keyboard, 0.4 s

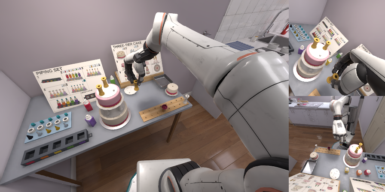R -44 361 464, 2 100 -1, -73 2 68, 18, tips 21 48 176, 34 86 177, 8 88 177, -14 60 80, -31 60 72. Base. Camera 1460, 0 72 70, 100 0 0

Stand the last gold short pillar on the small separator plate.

> a80 r41 s19 e2 x14
